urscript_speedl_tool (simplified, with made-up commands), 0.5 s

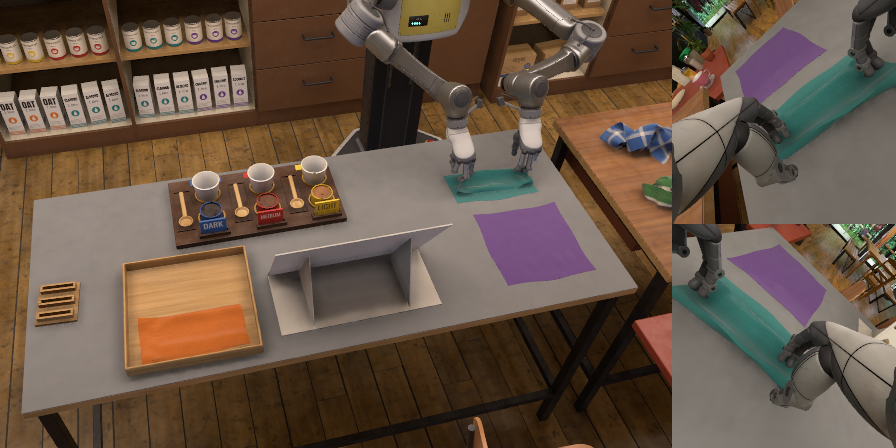R 417 1373 1486, -6 98 17, 32 18 -93, 45, tips 14 20 134, 25 81 135, 7 81 135, -11 43 71. L 603 1372 1530, -3 98 18, -17 -19 97, 44, tips 14 -20 134, 25 -81 135, 7 -81 135, -11 -43 71. Base. Camera 2231, 3 74 67, 100 -3 0

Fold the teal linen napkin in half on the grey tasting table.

right: speedl(in_tool([0.000, 0.009, 0.024, 0.01, 0.00, 0.00]), a=5)
right: rq_move(146)
right: set_thumb([0.000, 0.000, 0.000])
right: set_index([0.000, 0.000, 0.000])
right: set_middle([0.000, 0.000, 0.000])
right: set_ring([0.000, 0.000, 0.000])
left: speedl(in_tool([0.000, -0.008, 0.025, -0.01, 0.00, 0.01]), a=5)
left: rq_move(145)
left: set_thumb([0.000, 0.000, 0.000])
left: set_index([0.000, 0.000, 0.000])
left: set_middle([0.000, 0.000, 0.000])
left: set_ring([0.000, 0.000, 0.000])
set_base([0.000, 0.000, 0.000])
